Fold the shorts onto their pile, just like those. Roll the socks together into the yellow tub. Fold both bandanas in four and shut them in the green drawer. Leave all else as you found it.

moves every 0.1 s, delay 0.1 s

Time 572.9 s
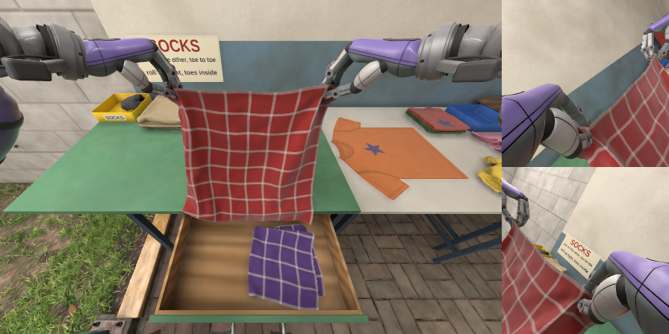C548 R538539336463587532449452571000t517548622i522556626m504553625r487549622e614546257 L458539337538587531447548430000t515454622i522445626m503451624r488453622e386554263 E500548

R501511531503502500500 L501511531503498499500
R501511530503502501500 L501511530503498499500
R501512528503502501500 L501512528503498500500
R502513527503502500500 L501512527503498500500
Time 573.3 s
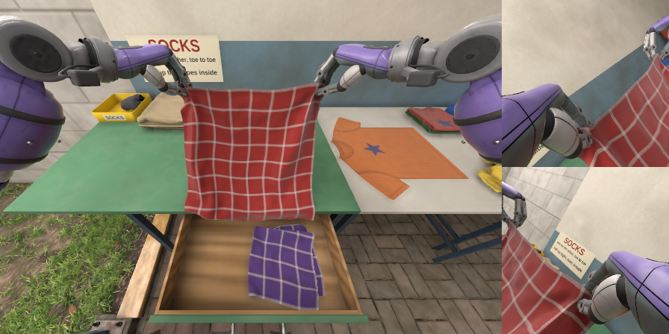C548 R539543350463586536450449570000t517548622i522556626m504553625r487549622e608550264 L459544351538586535449551431000t515454622i522446626m503451624r488453622e392557268 E500548

R502515526 L501515526503499500500
R501516526502501500500 L501516526502499500500
R501518524502502500500 L501518524502498500500
R501520523502502500500 L501520523502498500500
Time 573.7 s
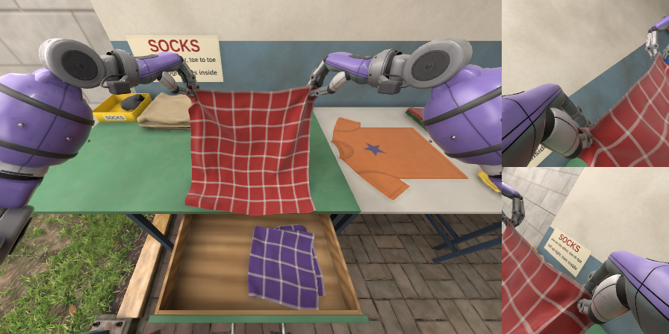C548 R539549360463585538451447570000t517548622i522556626m504553625r487549622e603554269 L459549361538584538450553432000t515454622i522445626m503451624r488453622e398560273 E500548

R501522523502502500500 L501522523502498500500
R501523523502502500500 L501522523502499500500
R501523521502501499500 L501524521502499501500
R501522518502501499500e491506505 L501523518502498501500
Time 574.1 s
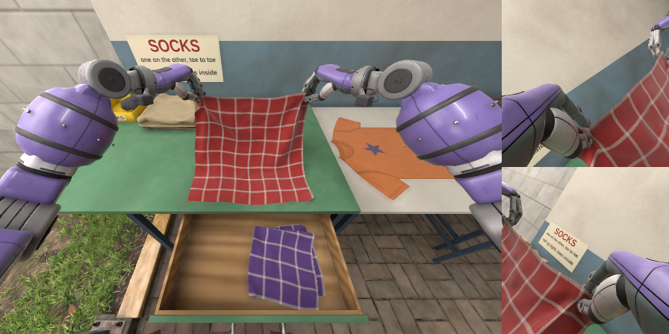C548 R540559372464584542453445569000t517548622i522556626m504553625r487549622e598558273 L460559373537583541452555432000t515454622i522446626m503451624r488453622e403564276 E500548

R500514511e496502503 L500514511
R500505503e499501500
L500500499
hold
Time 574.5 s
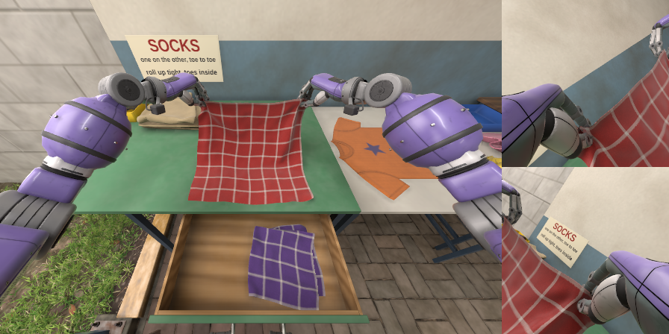C548 R540565377465583543453445569000t517548622i522556626m504553624r487549622e595560274 L460565378536583543452556432000t515454622i522445626m503451624r488453622e406565277 E500548

hold
hold
hold
hold
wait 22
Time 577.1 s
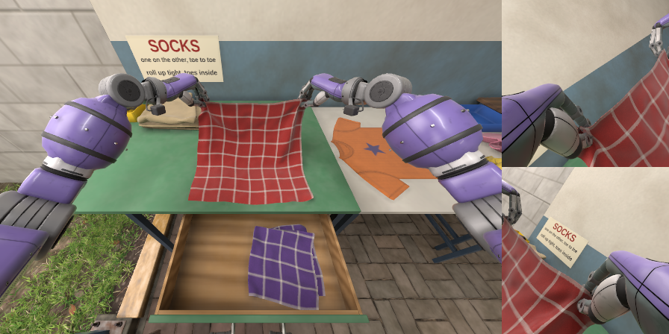C548 R540565377465583544453444569000t517548622i522556626m504553624r487549622e595560274 L460566378535583543452556432000t515454622i522445626m503451624r488453622e406566277 E500548

hold
hold
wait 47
R500503493 L500503493500501500500
R499506486 L499506486
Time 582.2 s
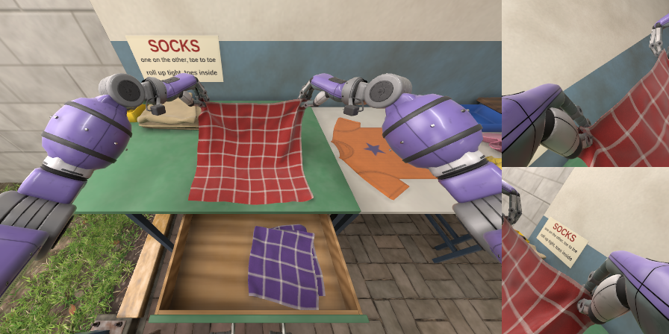C548 R540565377466583544453444569000t517548622i522556626m504553624r487549622e595560274 L460566378535583543452556432000t515454622i522445626m503451624r488453622e406566277 E500548

R499508483501499500500 L499508483500501500500
R500509483500498500500 L499509483
R500513483 L499513483500502500500
R499516483499498500500 L499516483
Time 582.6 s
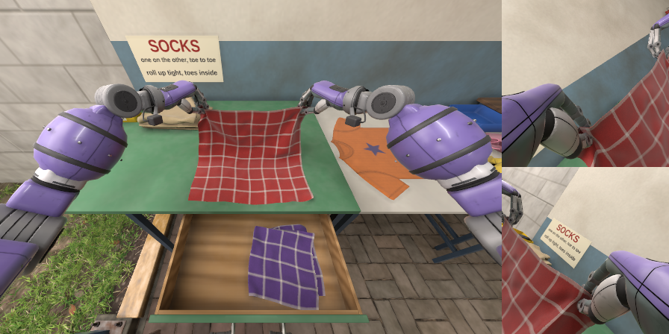C548 R540569370465583544452444568000t517548622i522556626m504553624r487549622e599562269 L460569371536583543451556433000t515454622i522446626m503451624r488453622e402568272 E500548

R499519483 L499518483499502500500
R499520483499498500500 L499520483
R499520483 L500520484499502500500
R500520483500498500500 L499520484
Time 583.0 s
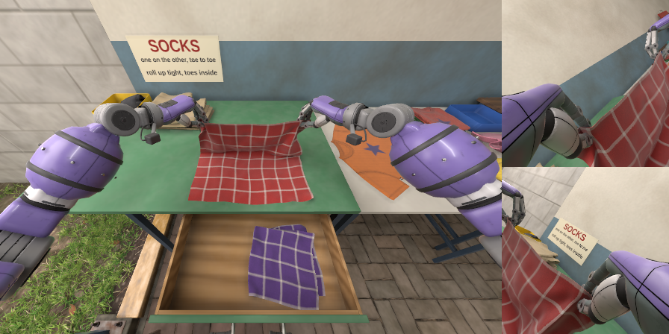C548 R539576363464583542451445567000t517548622i522556626m504553624r487549622e603564263 L459577363537583541449555434000t515454622i522446626m503451624r488453622e399572265 E500548

R500519483500498499500 L499519483499501501500
R499517484 L500517483500501501500
R499516484499499499500 L500516483500502501500
R500516483 L499516483
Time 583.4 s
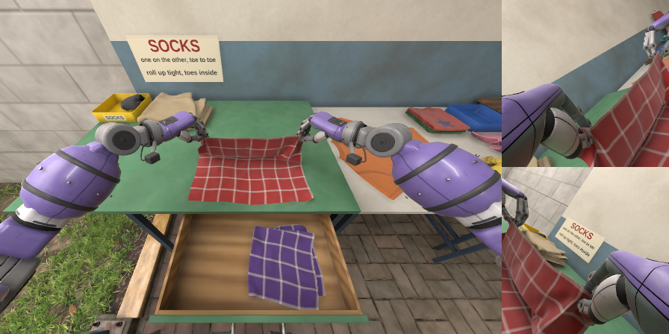C548 R539585355464584541449445566000t517548622i522556626m504553624r487549622e605566256 L459585356537584540448555434000t515454622i522446626m503451624r488453622e396574257 E500548

R499515483500499499500 L499515484500501501500
R499515483500498499500 L500515484500501501500
R499514484 L500514484500502501500
R499514485 L499514485
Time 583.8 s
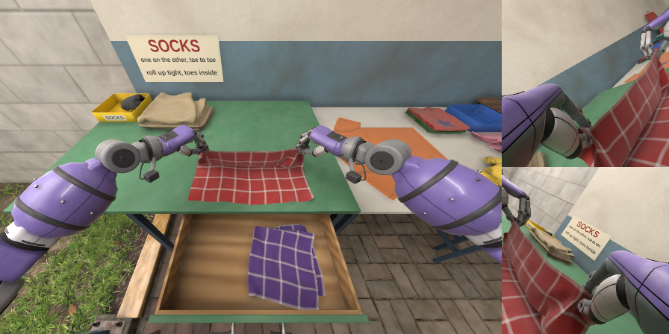C548 R539591348465584540447446566000t517548622i522556626m504553624r487549622e608567250 L459592349536584540446554435000t515454622i522446626m503451624r488453622e393576251 E500548

R500513485500499499500 L499513485499501501500
R499512485500498499500 L499512485499501501500
R499512486499498499500 L500512485500502501500
R499512486 L500512486
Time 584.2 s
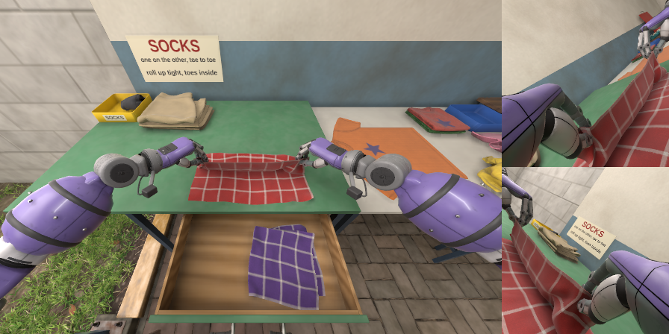C548 R538597341465585540445447565000t517548622i522556626m504553624r487549622e610567245 L458597342536585539444553436000t515454622i522445626m503451624r488453622e391576245 E500548

R499511486500499499500 L499511487
R500511486 L499511486500501501500
R500510487500499499500 L500511486500502501500
R500510488 L500510488
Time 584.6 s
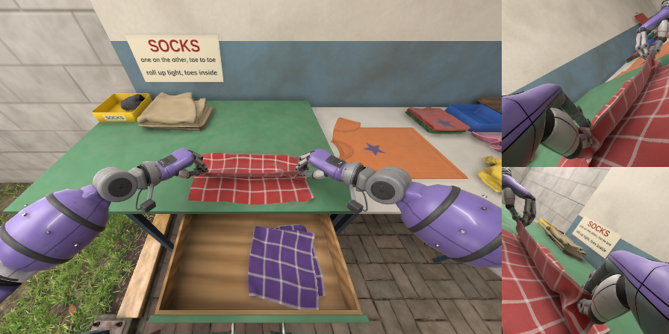C548 R538602335465585539443448564000t517548622i522556626m504553624r487549622e611566241 L458602336536585538442552437000t515454622i522445626m503451624r488453622e389575240 E500548

R499506493500499500500 L499505493
hold
R500500500 L500500500
hold
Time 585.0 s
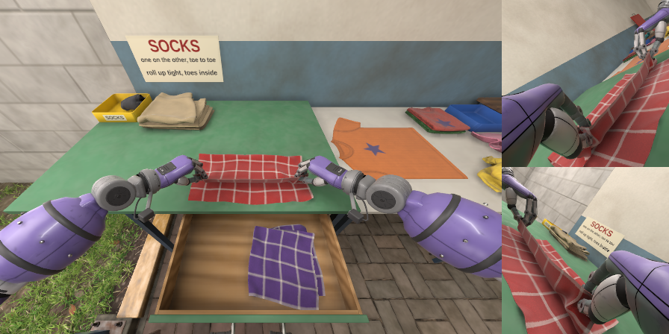C548 R538605332465586538442448563000t517548622i522556626m504553624r487549622e612566239 L458605332536585538441552438000t515454622i522445626m503451624r488453622e388575237 E500548

hold
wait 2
R500502495 L500502495499501501500
R500504490499499499500 L500505490
R500505487 L500506487
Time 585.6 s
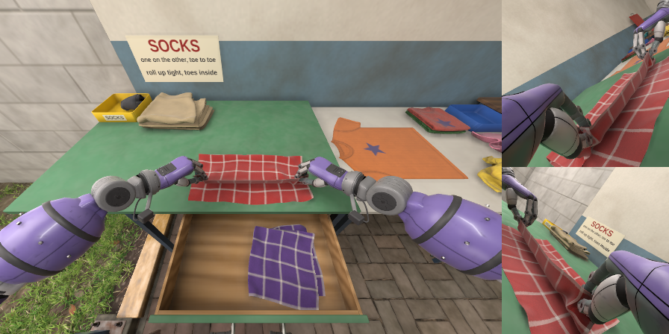C548 R538605330465586538442449563000t517548622i522556626m504553624r487549622e612566239 L458605331536586537441551438000t515454622i522445626m503451624r488453622e387574237 E500548

R499505487 L499505488
R499506488 L499505488
R499506488 L500505488500501500500
R499505488499499500500 L500506488499501501500
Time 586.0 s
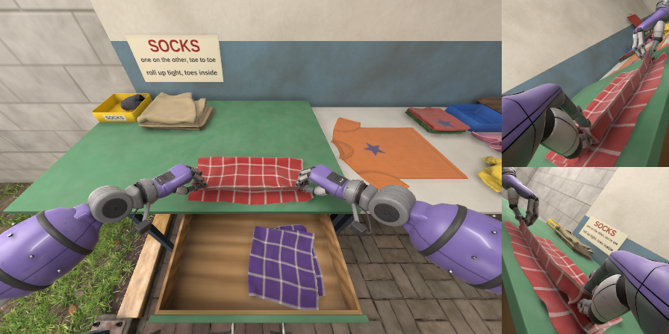C548 R538608325466586537441449563000t516548622i522556626m504553624r487549622e613565235 L458608326536586537440551438000t515454622i522445626m503451624r488453622e386573233 E500548

R500505489 L499505489
R500503493 L500502493
L500501497
hold
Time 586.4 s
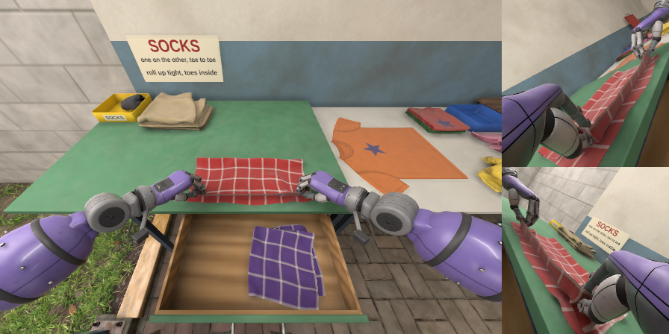C548 R537609321465586536441450563000t516548622i522556626m504553624r487549622e614564233 L458609322535586536440550438000t515454622i522445626m503451624r488453622e384572230 E500548

R500501500
hold
R500500500t502518491m500494497 Lt505471483i497524488
R500498500t501510495i498488495m500497498r500502500 L500499500t504480490i498517492m501503498r500497500
R500497500t499497500i499496498m500502500r500506500 L500497500t501496499i499506497m501497500r500493500
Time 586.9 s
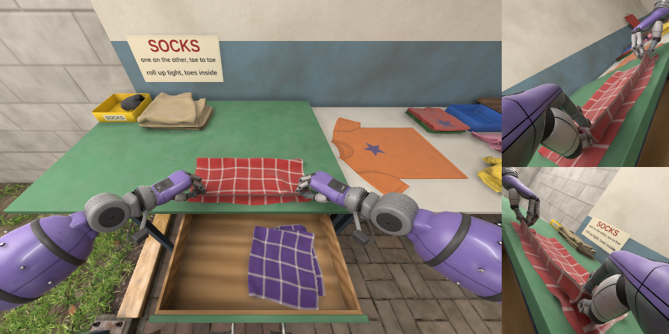C548 R537609321465587536441450563000t516548622i522556626m504553624r487549622e614564233 L458609322535586536440550438000t515454622i522445626m503451624r488453622e384572230 E500548

R500497499t499484503i499506500m500509501r501510500 L500497499t500513502i498493499m501488501r500484501
R500497499t499488503i499502499m500505501r500507500 L500497499t499510502i497498499m501494501r500493500
R500498499t500485502i499508500m500508501r500509500 L500497499t500516502i498493499m501490501r500493500
R500498499t500495501i500503500m500503500r500504500 L500498499t500506501i499496500m500496501r500498499
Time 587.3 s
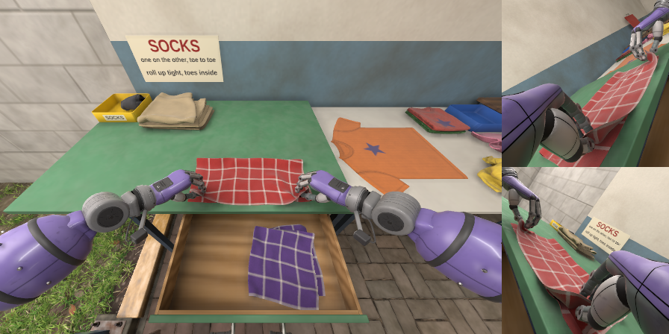C548 R537608321465587536441450563008t515536624i521559625m504559625r488558621e615564232 L458608322535587536440550438005t515462623i521442625m504442625r487440622e384571230 E500548

R500498498t500493500i500507500m500507500r500508500 L500499498t500508500i500492500m500492500r500492500
R500499498t500492500i500508500m500509500r500509500 L500499498t500509500i501490501m500491500r500490500
R500500497500499499500 L500499497500501500500
R500500496m500504500 L500500496i500496500
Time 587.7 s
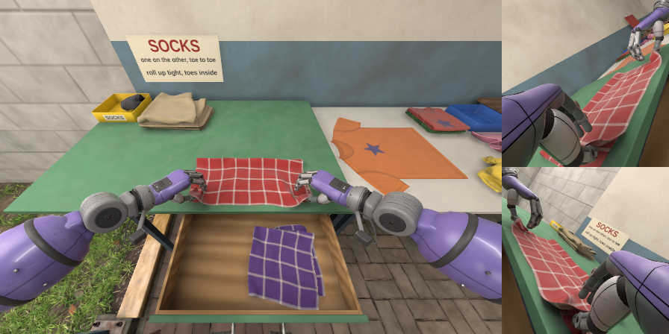C548 R537607320465587536441450563025t515527625i521567625m504567625r488568621e615564232 L458608321535587536440550438025t515473624i521433625m504433625r487433622e383571229 E500548

R499500494 L500500494500501500500
R499500492500499500500 L500500492
R500499490 L499500490499501501500
R500500488499499500500 L500500488
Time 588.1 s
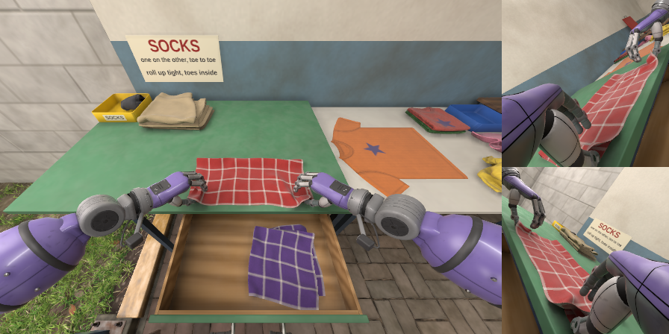C548 R537607317466587536440450562033t515523625i521570625m504571625r487571621e616562230 L458608318536587535439550439034t515478624i521429625m504429625r487429622e382569228 E500548

R499500487 L500500487500501500500
R499500487500499499500 L499500487500501500500
R499501485 L499500486
R500499486500498500500t500499500i500502500m500501500r500502500 L499499486499502500500t500501500i500498500m500499500r500498500
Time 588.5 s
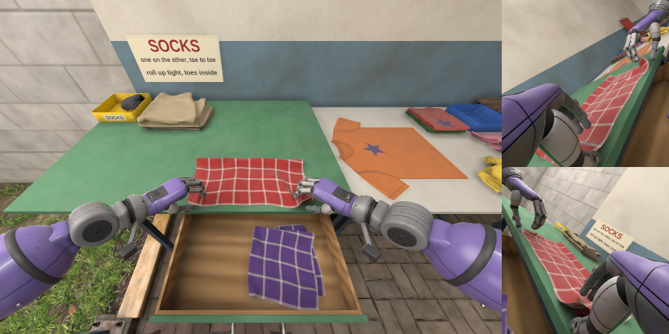C548 R537607312466587535439451562033t515523625i521570625m504571625r487571621e617560227 L457608313535587534437549440034t515478624i521429625m504429625r487429622e380565225 E500548

R505494492499497500500 L494495492499503501500
R509490498498496499500t500498500i500503500m500502500r500502500 L489491498499504501500t500502500i500497500m500498500r500497500
R510488500499496499500t500498500m500502500 L488488501499504501500
R510488501499497499500t500497500i500502500m500503500r500502500 L489488502499503501500t500503500i500498500m500497500r500498500
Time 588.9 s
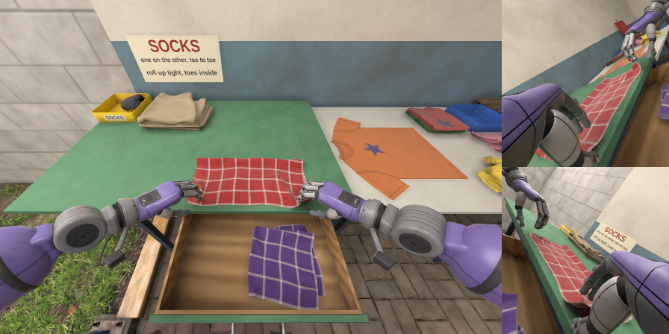C548 R539605308465588532436452560036t515522625i521573625m504572625r487573621e620551228 L455605309536588532435548442036t515479624i521427625m504428625r487427622e375554226 E500548

R509488501499497498500r500502500 L492488501499503501500e496485501
R507488501499496499500m500501500 L493488500499504501500i500499500r500499500
R506488504498495499500t500497500i500502500m500502500r500502500 L494487502499505502500t501502500i500498500m500498500r500498500
R505487507498494498500t500499500i500501500m500501500r500501500 L495487505498505502500
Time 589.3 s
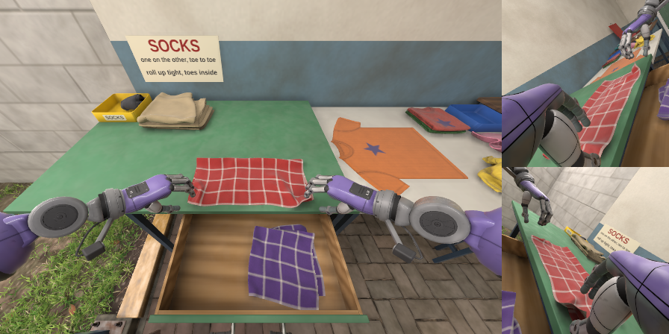C548 R543599308465589530432454557041t515519624i521575625m504575625r487575622e623540230 L451600309536589529431546445041t514481624i521425625m504425625r487425622e373546227 E500548

R504485513499493498500t500497500i500504500m500503500r500503500 L496485510498505502500t500503500i500497500m500497500r500497500
R504485518498493498500t500499500i500501500m500501500r500501500 L496485512498506503500t500502500i500499500m500499500r500498500
R505484523498493498500t500496500i500504500m500504500r500504500 L497484515498506503500t500504500i500497500m500497500r500496500
R504484525498494497500e493516520 L498485517498506502500i500497500
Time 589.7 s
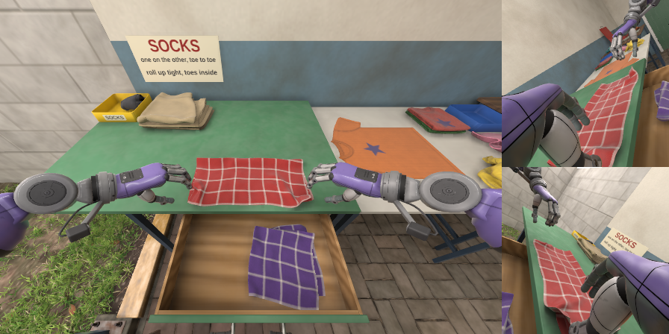C548 R545593313465591524425458551046t515517624i521578625m504578626r487578621e622543233 L449594313535591524424542450047t515484624i521423625m504422625r487422622e374548230 E500548

R502489517499496498500e495510515 L499489513499504501500r500498500
R501496506
hold
hold
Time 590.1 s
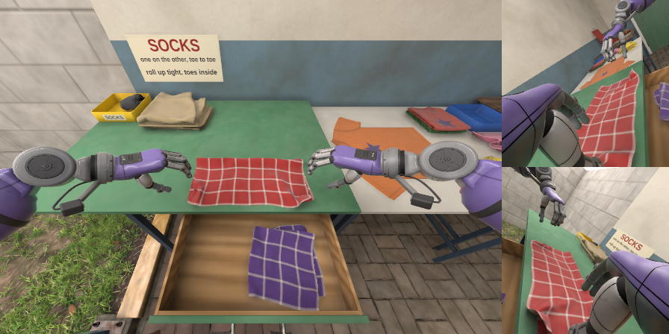C548 R546589320466592520421461547052t514514624i521580625m504581626r487581621e620547238 L448589317534592520421539453052t515487624i521420625m504420625r487419622e376553234 E500548

R492501512500497498500t501499500i500501500r500501500 L509501504499503502500t500501500i500499500m500499500r500499500
R485501525500493496500t501498500i500502500m500501500r500502500 L517501508498507504500t500502500i500498500m500498500r500498500
R482502529500492495500t500498500 L520501510498508505500
R481502527501493494500t500498500i500502500m500502500r500502500 L520502509498508505500t500502500m500498500
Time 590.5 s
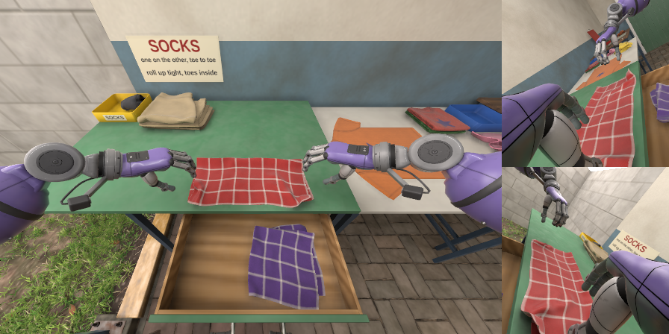C548 R543589325468593518418463543053t515513625i521581625m504581626r487582621e616553245 L452589319532593517418537457054t515487624i521419625m504419625r487418622e378557239 E500548

R481502525501493494500i500501500 L521502507498508505500i500499500r500499500
R481503523501493495500t500498500i500501500m500502500 L521503506499508505500t500502500i500498500m500498500r500498500
R481504520501493495500i500501500r500501500 L520504506499507505500t500501500m500499500r500499500
R480504518501493495500t500498500i500502500m500502500r500502500 L520504505498507505500t500502500m500498500r500498500
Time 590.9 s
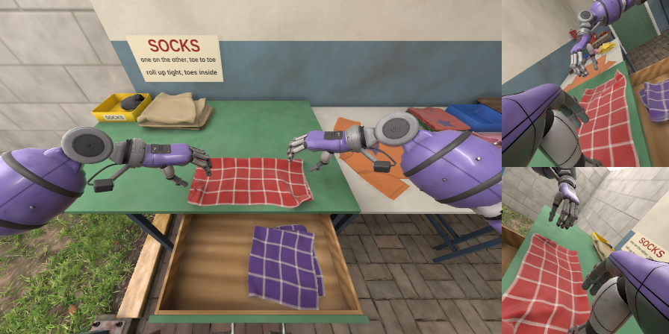C548 R535590336474595516410470533057t515511625i521583625m504583625r487583621e607561260 L460591322527596511410529467057t515489624i521417625m504417625r487416622e385564251 E500548

R480504516501493495500t500499500 L520504504498507504500t500501500i500499500m500499500r500499500
R480504513501493495500t500499500 L520504503498507504500t500501500m500499500
R480505511501494495500 L520505501499507504500
R479506509501495495500t500499500 L520506501500506504500t500501500i500499500m500499500r500499500
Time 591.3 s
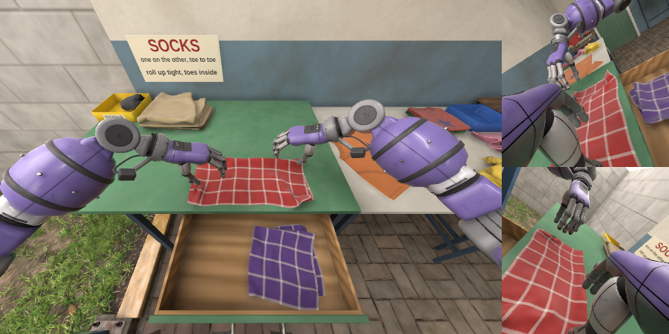C548 R527592343480597514405477522060t515509625i521584625m504585625r487585621e597562271 L469593323521598505405522476060t515491624i521416625m504416625r487415622e392567261 E500548

R479506508502495495500 L520507501500505504500
R478507507502495496500i500501500m500501500r500501500e483497515 L521507501500505504500
R477509507502495496500 L521508500499505504500
R478509507502496495500t500499500i500501500 L520509500499504505500t500501500i500499500m500499500r500499500
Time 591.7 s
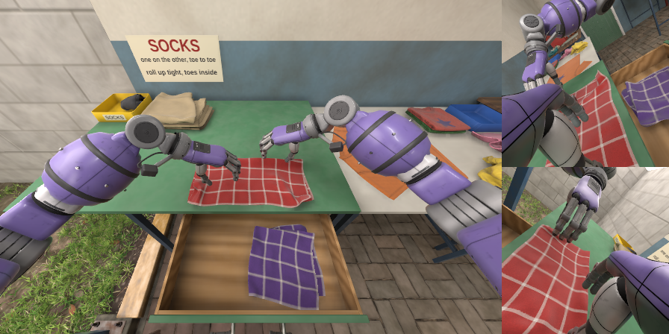C548 R517596347485598514402483514061t515509625i521585625m504585625r487585621e588562279 L478596324515599503402515484062t515491624i521415625m504415625r487414622e400569268 E500548

R477511506502496495500 L521511500500504505500
R477511505502496496500i500501500m500501500r500501500 L521511500500505504500
R476511504502495496500 L521511500500505504500
R476512504502495496500t500499500 L521512500500505504500t500501500i500499500
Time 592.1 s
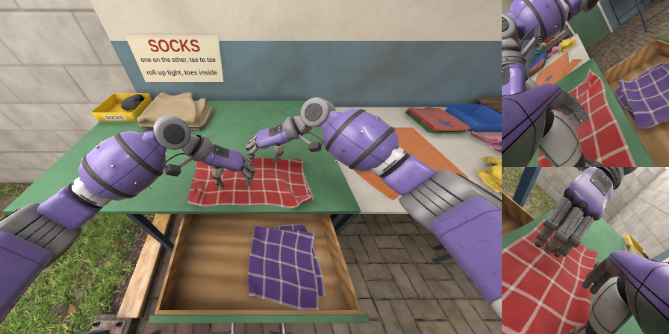C548 R508600350491598516401490507063t515508625i521586625m504586625r487586621e579562285 L487600323508600501401508491063t515492624i521414625m504414625r487414622e407571274 E500548

R475514503502495495500 L521513499500505504500
R478512502502496496500 L519512499500504504500
R486507501 L512508500500502502500
R496502500501499499500
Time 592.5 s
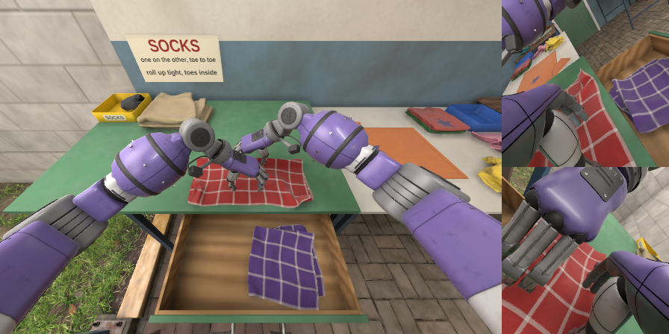C548 R497606351497598518400497500064t515507625i521586625m504586625r487587621e569563289 L496606323502600501400502498064t515493624i521413625m504414625r487414622e416572279 E500548

L501500500500501500500
R500500500500500500500
L500500500500500500500
R500501500
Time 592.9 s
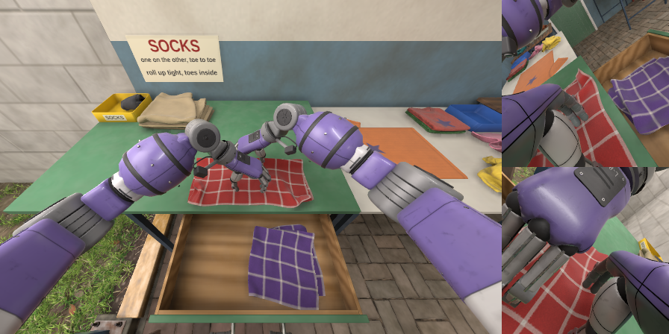C548 R496606351497598519400497499064t515507625i521586625m504586625r487587621e568563289 L497607323501600500400501500064t515493624i521413625m504414625r487414622e417573279 E500548

R500504500 L500504500
R500509500 L500509500
R500511500 L500511500
R500510500 L500510500
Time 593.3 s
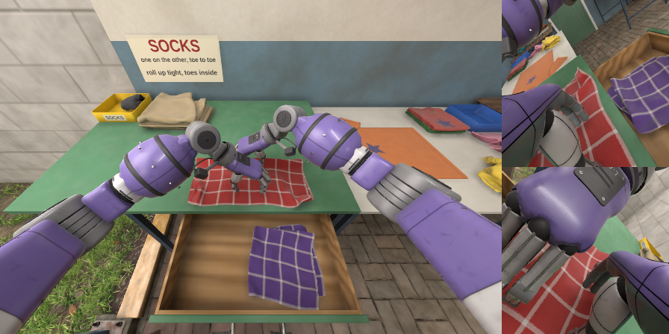C548 R496608351497598518400497499064t515507625i521586625m504586625r487587621e568564289 L497608323502600500400502499064t515493624i521413625m504414625r487414622e417573279 E500548

R500507500 L500507500
R500505500t500502500i500498500m500498500r500498500 L500505500t500497500i500503500m500502500r500502500
Rt501506500i500496500r500494500 Lt501493500i500504500r500506500
Rt501517499i500491500m500495499 Lt501483499i500509500m500505499
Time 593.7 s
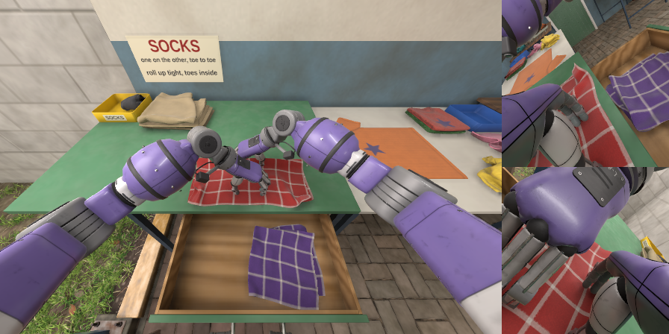C548 R496611352497598519400497499064t515507624i521586625m504586625r487586621e567565289 L497611324501600501400502499064t515493624i521414625m504414625r487414622e418574279 E500548

Rt502528497i500485499m500492499r500495500 Lt502470496i499516499m500509499r500505500
Rt503530495i500484498m500490499r500495500 Lt503461490i499522497m500513498r500504500
Rt503522495i500485498m500489499r500491500 Li500519496m500513498r500508500
Rt501509497m500491499r500491500 L499502500500500499500t501488496m500509499r500509500
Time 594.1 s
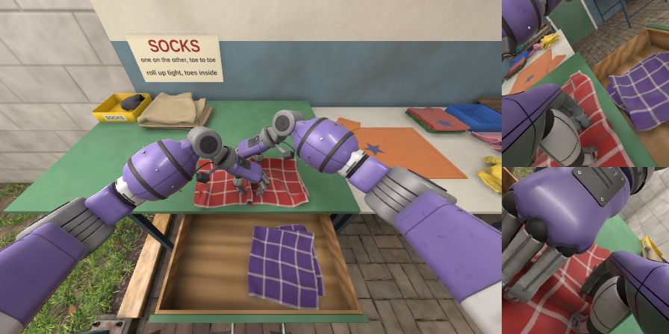C548 R496611352497598519400497499028t516532622i521572624m504577624r487579621e567565289 L497611323502600500400502499022t516464620i520430624m504424624r487421622e418574278 E500548

R502502500500500501500t499498501i500498500m500497500r500495500 Lt500504502i500501500m500503500r500505500
Rt498487504i500504501m500501501r500499500 Lt499516506i500494502m500498502r500501500
Rt498482505i500508502m500503502r500502500 Lt499523507i500490503m500495502r500498500
Rt499488503i500505502m500500501r500499500 Lt499517505i500492503m500498502r500501500
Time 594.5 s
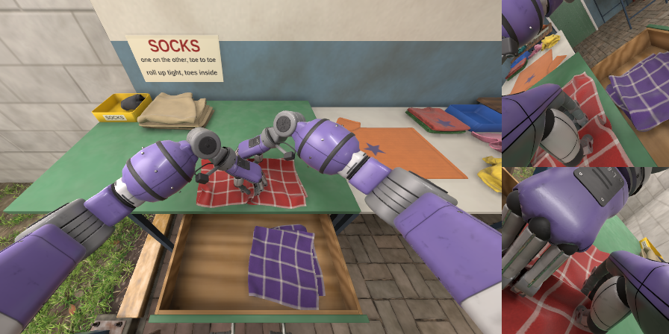C548 R496611351496598519400496499018t516535621i521565624m504570624r487571621e567566288 L497612323503600501400503499011t516460619i521437623m504432623r487428622e417575278 E500548

Rt500490502r500499500 Li500494502
Rt500497501i500498500m500497500r500497500 Lt500503501i500501500r500503500
Rt501502500m500499499r500494500 Lt500498500i500502500r500506500
R501503500499500500500t502512497i500493498m500497499 Lt501488498i500508499m500503499
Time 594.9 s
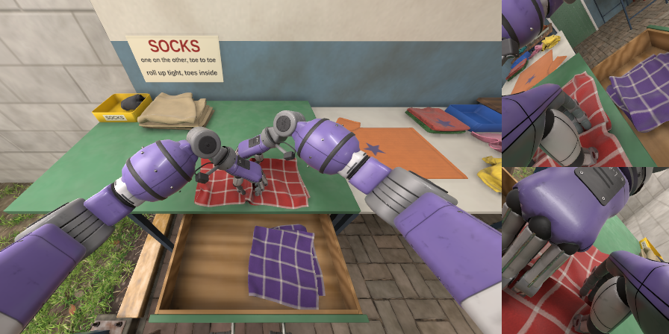C548 R496611352496598519400496499028t514527624i521570626m504570625r487570621e567565289 L497611323503600501400503499028t515473624i521430625m504429625r487430622e417575278 E500548

R501503500499500501500t503521493i500487496m500494498 L499503500499500499500t502476492i500514496m500507498
Rt503524491i500486496m500493498 Lt504466484i499521492m500511496r500502500
R501502501500500501500t502516494i500490497m500494498r500498500 L499502500500500499500t503474487i499517494m500510497r500503500
Ri499493498m500496499 Lt503480490r500503500
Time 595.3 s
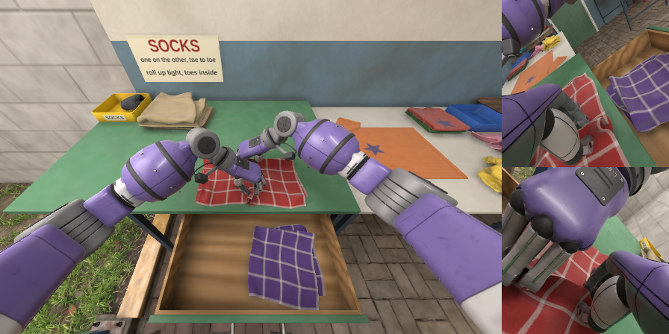C548 R496612351495598518400495499002t517545618i521560623m504564623r487565621e568566288 L497612323504600500400504499002t516455619i521440623m504436623r487435622e417575278 E500548

R501501500500500501500t501509497i499491498m500497500r500497500 L500502500500500499500i500516494m500506498r500503500
R500501500500500501500t501510497m501497500r500497500 L500502500500500499500t504480490i500518493m501507498r500503500
R500502501500499501500t501511496i500489497m501496500r500497500 L500502500500500499500t504479489m501508498r500504500
R500502501500499501500t501512495i500488496m500496499r500497500 L500502500500500499500i500519493
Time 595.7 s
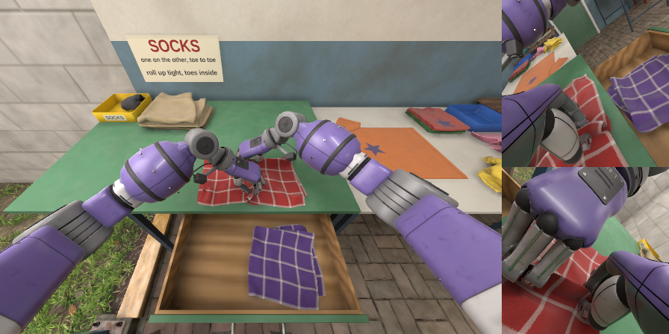C548 R496611351493598518400494499000t516547619i521560624m504561623r487562622e568566288 L497611323505600500400505499000t515453619i520440624m504438623r487439622e417575277 E500548

R500502500500500501500i499487496m500496499r500497500 L500502500500500499500t504478489i500520492m500508497
R501502500500500501500t501513495m500496499r500497500 Lt504478488m500509497r500502500
Rt501513494i499486495 Lt504477488i499521492
Rt502514494i500485495m500496499r500498500 Li499522491m500509496r500502500
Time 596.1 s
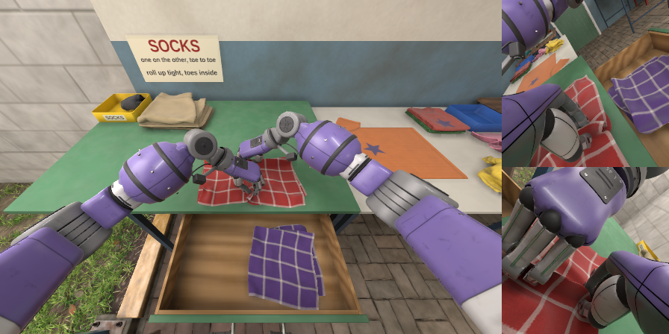C548 R496611351491598518400492498000t516547620i520561624m504558623r487558622e568567288 L497611324507600501400507499000t515453619i521439625m504439624r487441622e416575277 E500548

Lt504477487m500509496
Rt502514493 L500503500t504476487i499523491m500510496r500502499
Rt501515493i499484494m500495498r500499500
Rr500499500
L500503500500500500500t507475486i504524490m501510496r500502500
